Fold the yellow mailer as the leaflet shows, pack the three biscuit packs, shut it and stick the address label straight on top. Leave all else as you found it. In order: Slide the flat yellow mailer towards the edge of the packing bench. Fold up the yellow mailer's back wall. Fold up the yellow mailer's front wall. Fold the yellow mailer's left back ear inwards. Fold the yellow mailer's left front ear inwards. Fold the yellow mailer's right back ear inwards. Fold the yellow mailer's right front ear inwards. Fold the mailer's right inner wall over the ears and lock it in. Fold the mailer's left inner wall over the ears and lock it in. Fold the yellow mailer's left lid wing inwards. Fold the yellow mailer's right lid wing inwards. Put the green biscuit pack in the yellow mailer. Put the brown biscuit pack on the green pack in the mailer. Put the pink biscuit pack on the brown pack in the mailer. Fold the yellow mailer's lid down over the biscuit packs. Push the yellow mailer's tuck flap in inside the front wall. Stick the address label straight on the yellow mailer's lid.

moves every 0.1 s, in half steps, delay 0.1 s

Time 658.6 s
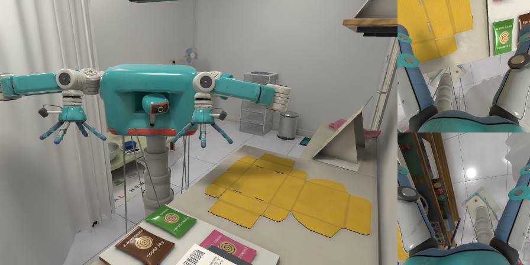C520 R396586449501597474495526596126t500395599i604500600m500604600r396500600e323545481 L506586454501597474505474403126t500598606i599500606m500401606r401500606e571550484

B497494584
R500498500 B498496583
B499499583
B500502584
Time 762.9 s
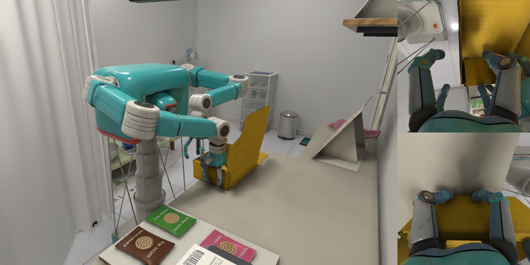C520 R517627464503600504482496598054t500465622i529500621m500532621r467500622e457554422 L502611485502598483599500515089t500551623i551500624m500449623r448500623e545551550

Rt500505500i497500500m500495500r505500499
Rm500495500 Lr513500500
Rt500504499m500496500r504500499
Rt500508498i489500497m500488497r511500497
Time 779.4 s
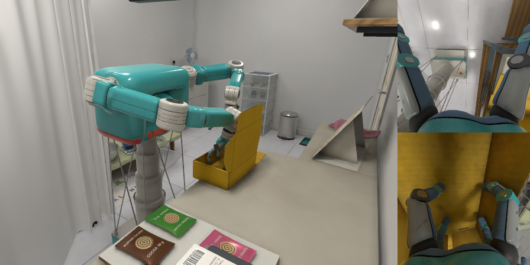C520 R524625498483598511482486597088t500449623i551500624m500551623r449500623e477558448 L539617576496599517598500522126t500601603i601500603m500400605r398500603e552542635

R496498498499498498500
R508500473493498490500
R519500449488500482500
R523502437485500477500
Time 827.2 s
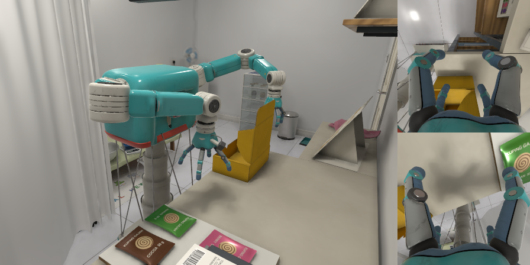C520 R504600440500600499403500523126t500417617i583500617m500583617r417500617e443537401 L591594551502600499598498521089t500551623i551500623m500449623r449500623e564524618

R468502473500490500500
R439510444500480500500
R422512432500476500500
R424510435500476500500
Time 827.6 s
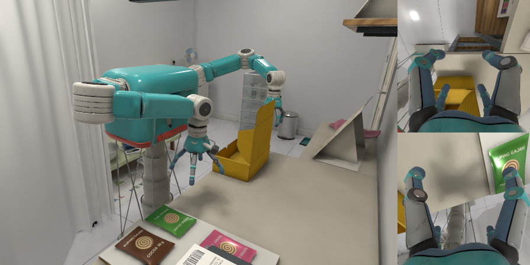C520 R496602433500600499401500514126t500417617i583500617m500583617r417500617e435537399 L590594551502600499598498521089t500551623i551500623m500449623r449500623e564524618

R427510436500476500500
R425512434500476500500
R426512434500476500500
R432510440500478500500
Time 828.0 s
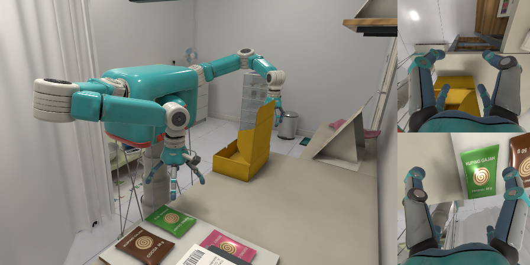C520 R480605418500600500400500496126t500417617i583500617m500583617r417500617e414536397 L590594551502600499598498521089t500551623i551500623m500449623r449500623e564524618

R457504464500486500500
R482500488
hold
hold
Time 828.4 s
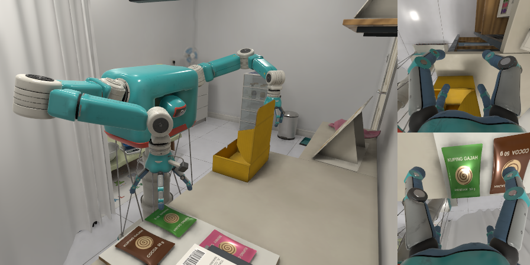C520 R472606412501600500401501487126t500417617i583500617m500583617r417500617e403534399 L590594551502600499598498521089t500551623i551500623m500449623r449500623e564524618

R504528492500494500500
R511558483500486500500e526522492
R514566481500486500500
R513554484500490500500
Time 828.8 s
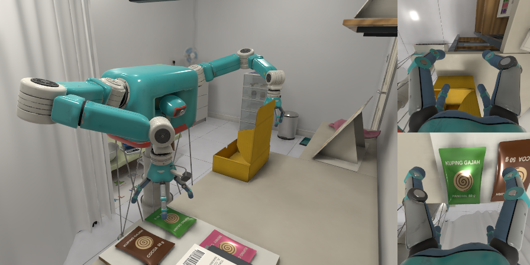C520 R474614409500600500402500481126t500417617i583500617m500583617r417500617e405536398 L590594551502600499598498521089t500551623i551500623m500449623r449500623e564524618

R511544491
R510534493
R510530493
R508528495
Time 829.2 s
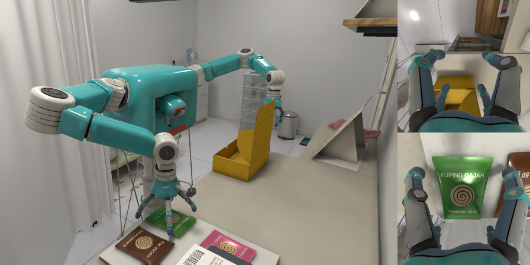C520 R477624407500600500402500478126t500417617i583500617m500583617r417500617e410542397 L590594551502600499598498521089t500551623i551500623m500449623r449500623e564524618

R503518498
hold
hold
hold
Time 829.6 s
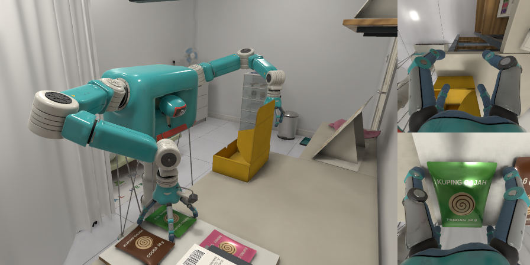C520 R477627407500600500402500478126t500417617i583500617m500583617r417500617e411544397 L590594551502600499598498521089t500551623i551500623m500449623r449500623e564524618

hold
R500496500
hold
R500496500
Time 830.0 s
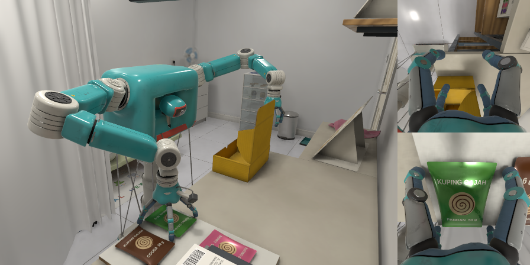C520 R478627406500600500402500478126t500417617i583500617m500583617r417500617e411544397 L590594551502600499598498521089t500551623i551500623m500449623r449500623e564524618

hold
hold
Rt500508505i493500505m500492505r508500505
Rt500512506i489500506m500489506r511500506
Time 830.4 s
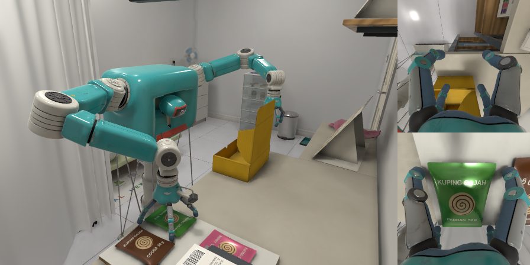C520 R478627406500600500402500478126t500417617i583500617m500583617r417500617e411544397 L590594551502600499598498521089t500551623i551500623m500449623r449500623e564524618

Rt500512505i489500505m500488505r511500505
Rt500509502i488500503m500489503r511500503
Ri490500502m500489502r511500502
Rt500497499i497500502m500493502r507500502
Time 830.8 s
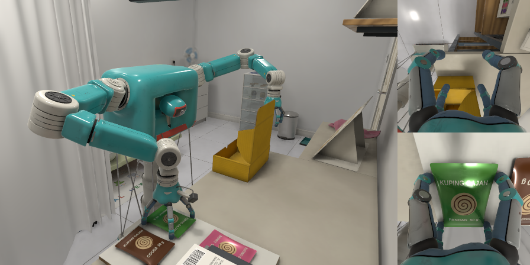C520 R478627406500600500402500478126t500429622i571500622m500571622r429500622e411544397 L590594551502600499598498521089t500551623i551500623m500449623r449500623e564524618

Ri491500503m500491503r509500503
Rt500504502i484500505m500484505r515500505
Rt500508503i478500505m500478505r522500505
Rm500479504
